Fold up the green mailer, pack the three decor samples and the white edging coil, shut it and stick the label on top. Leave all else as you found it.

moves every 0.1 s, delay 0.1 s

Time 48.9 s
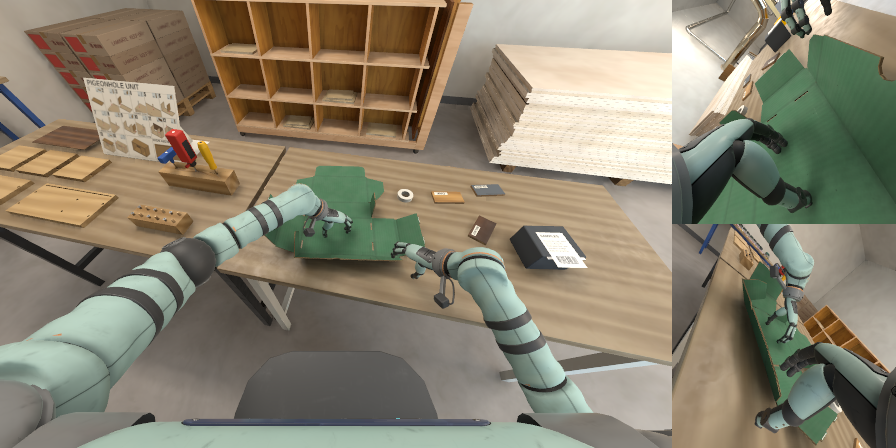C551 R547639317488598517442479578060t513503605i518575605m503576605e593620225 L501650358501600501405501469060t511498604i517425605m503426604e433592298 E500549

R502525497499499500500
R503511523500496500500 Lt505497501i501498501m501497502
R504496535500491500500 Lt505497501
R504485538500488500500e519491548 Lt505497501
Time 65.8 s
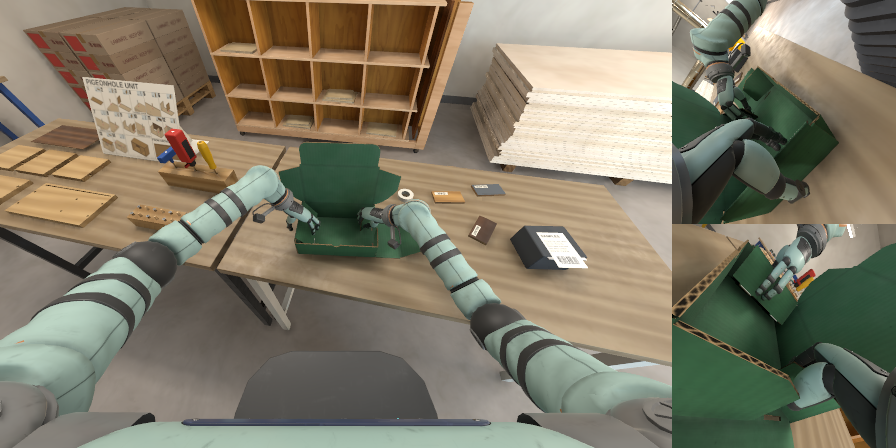C551 R524647363487596525418476552000t515537602i517546604m505546603e577613275 L473641353488599508401488504057t512490605i518421607m504420605e416591293 E500549

R503499499499496500500 L502506498510500490500t500496500i500505500m500504500
R503497499499496500500t505520490i499477486m499492497 L501506498510500490500t500496500m500504500
R503497499500496500500 L501506498510500490500t500496500i500505500m500504500
R502497499500496500500t504515493i499482490m499494497 L501506498509500491500t500496500i500505500m500504500
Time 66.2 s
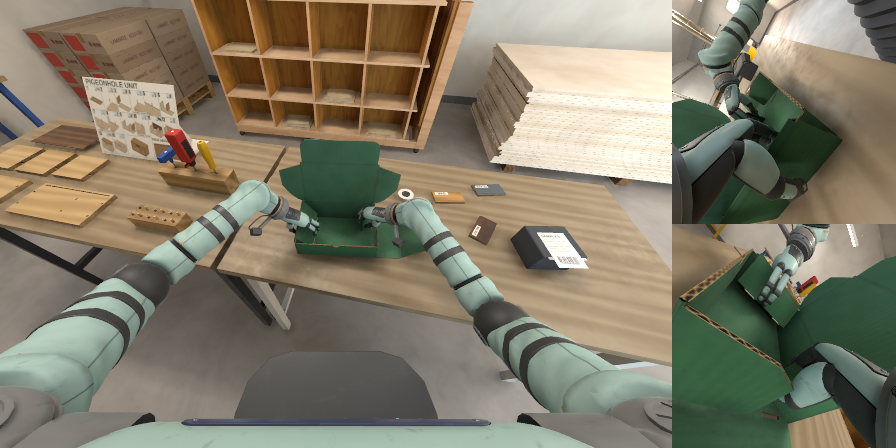C551 R525646363486596524415476547000t515537602i517546604m505546603e578612276 L474644353503598522400502504049t513486604i518424606m504424605e412598286 E500549

R502497499500496500500t502505498i499494497m500498498 L501503498506500494500t500496500m500504500
R502498499500497500500t501500500i499501500m501500499 L500501499t500496500i500505500m500504500
R501499499500497500500t501499500i499501500m501501499 Lt501496499i500505500m500503500
R501498499500497500500t501498500i500501499m501501499 Lt501495499i500506500m500504500
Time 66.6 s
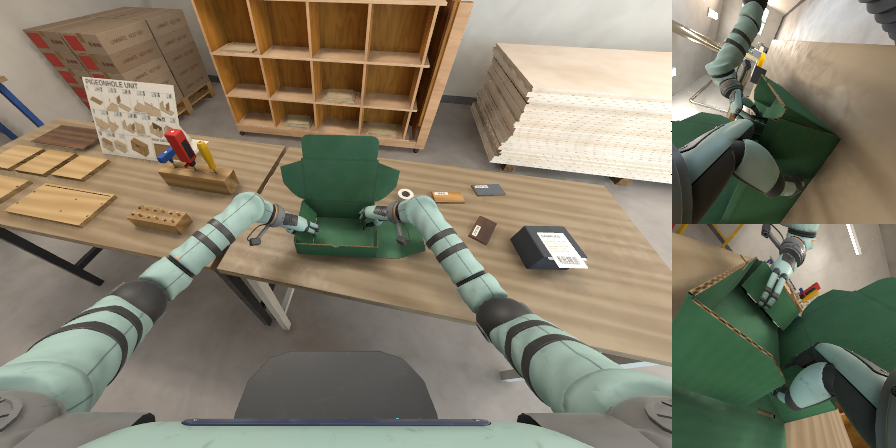C551 R526646363485596524412476542000t514536602i517548604m505548604e579611277 L475645353512595530401511505041t513483604i518428606m504429605e411602281 E500549

R502498499500497500500t501497500i500502500m500502500 Lt501493499i500506500
R502496498500497500500m500502500 Lt500492499i500507500m500504500
R502488497500496500500t499488501i500509501m500509501 Lt501490498i499507499m500504499
R502480497500495500500t498483502i500515501m500515502 Lt501489498i499508499m500504499
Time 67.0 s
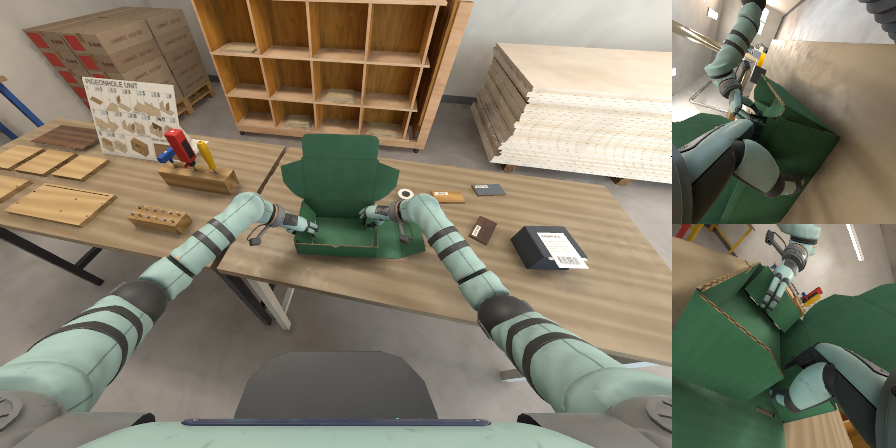C551 R526644362483596523410476537005t515533602i517550604m505550603e581609278 L475646353511595530401510505038t513481604i518430606m504432605e411602281 E500549

R503476497501494500500t498479502i500519501m499517502 Lt501488497i499509499m500505499
R503476497501494500500t499484501m499514501 Lt501487497i500509499
R503478496499496501500t499490500m499508500 Lt501486497i500510499m500505499
R502480496497499504500t499500500i501497500m499498500 Lt501485497i500511499m500506499
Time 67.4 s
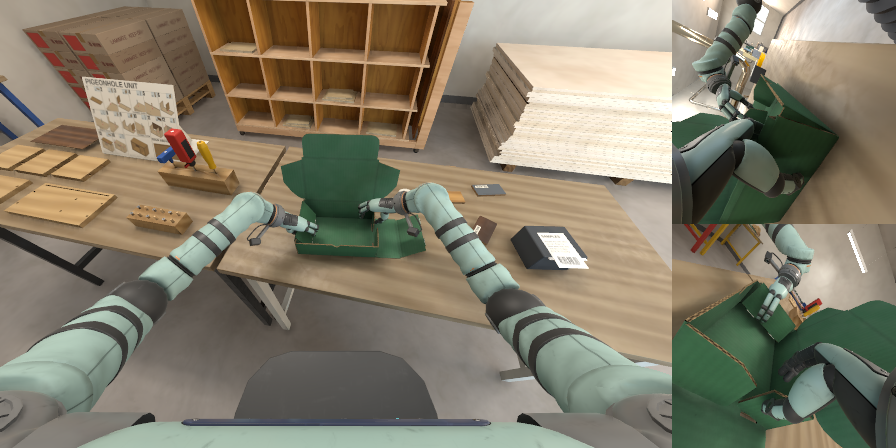C551 R527635361482596522408476529044t513512605i517569606m504568605e584606280 L475646353511595530401510505035t513480604i518432605m504433605e411602281 E500549

R503483497495502507500t500497500i501501500m499501500e500498502 Lt501485496i500512499
R503488497492504510500t500492500i500507500m499507500 Lt501484496i500513499m500507499
R502492497489508513500t500486500i500514500m500514500 Lt501487497i500510499m500505499
R503495498486511515500t500483499i500517499m500518500 Lt501491498i500507499m500504499
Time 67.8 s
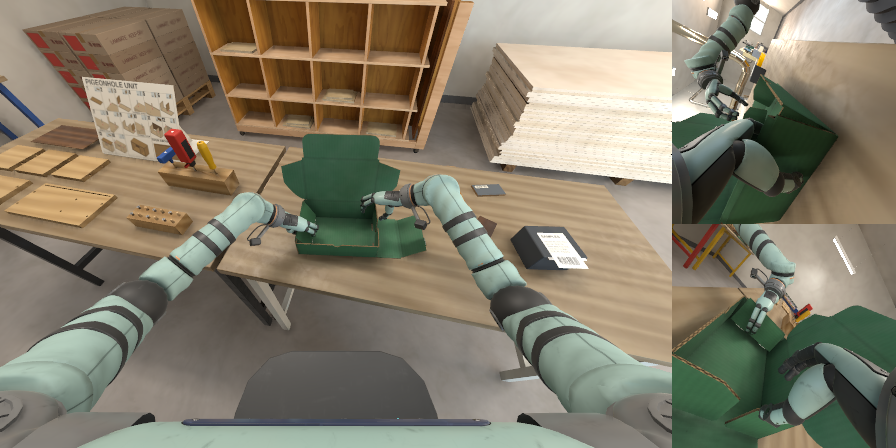C551 R528629360473595515411469534049t513509605i518570606m503570605e585606280 L475646353511595530401510505032t513479604i518433606m504434605e411602281 E500549

R504497498485512516500t500487499 Lt501494499i500505499m500502500
R503498497485513517500 Lt500496499i500503499m500501500
R503498497485514517500 Lt500498500i500502500
R503498496485513517500i500501500 Lt500498500m500501500
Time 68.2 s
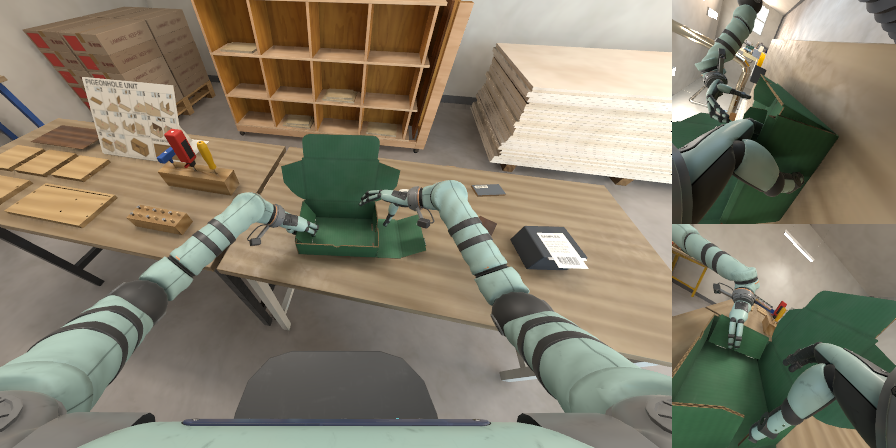C551 R529628359452588501428460557081t512492604i518587605m503587606e585608277 L475646353511595530401510505034t513479604i518432605m504434605e411602281 E500549

R503498496486513517500
R503499497485513517500 Lt500495499i499504500
R502498497485513517500
R502498496485513517500
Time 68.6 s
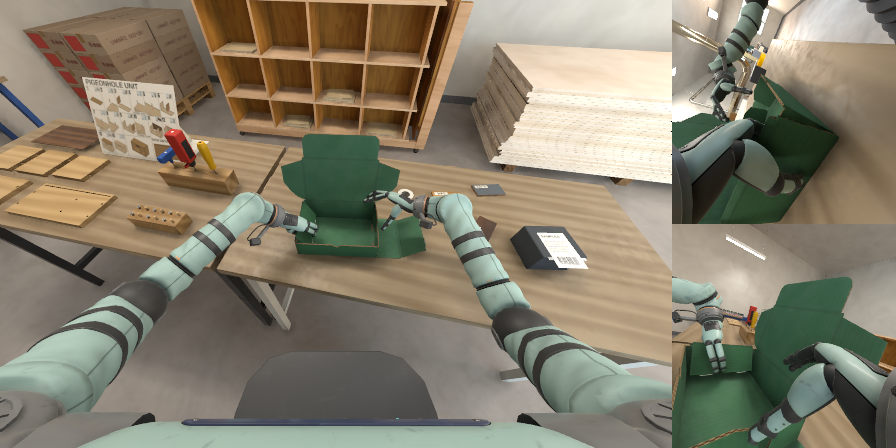C551 R530627358428569494456461581081t513491604i518588605m503588605e585613270 L475646353511595530401510505035t513480604i518432606m504433605e411602281 E500549

R503499495485513517500 Lt500495499
R502499495485513517500 Lt501494499m500503500
R502499496485513517500 Li500505499m500503499
R501499496486512516500
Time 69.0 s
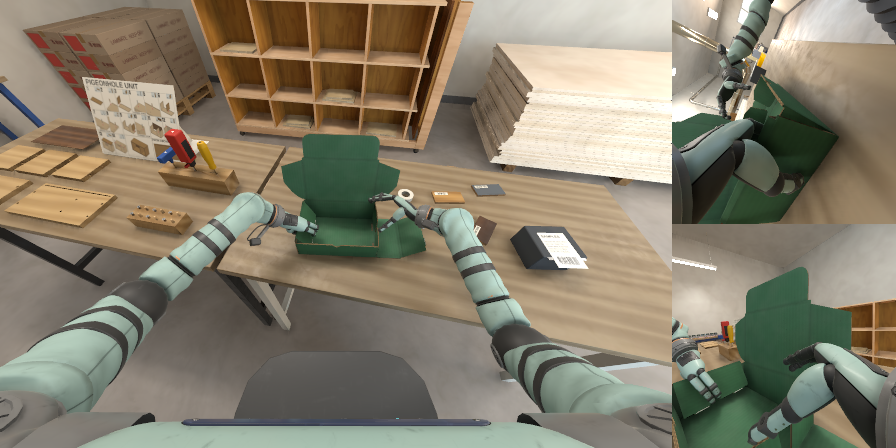C551 R530626356411546497483474595081t513491604i518588605m503588605e584617263 L475646353511595530401510505035t513480604i517432606m504433606e411602281 E500549

R499505496488511514500
R498510496490509512500 Lt500496499i500503500m500502500
R498507497494505507500
hold
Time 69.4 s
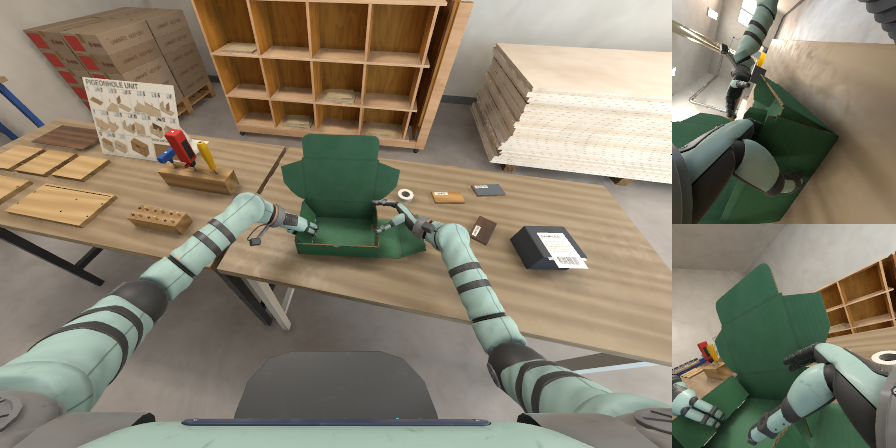C551 R530628355404528504502490600081t513491604i518588605m503588605e581620258 L475646353511595530401510505034t513480604i517432605m504434605e411602281 E500549

Lt500495499
R500499499 Lt500494499i500505500
R500500499
R501505499
R502510499
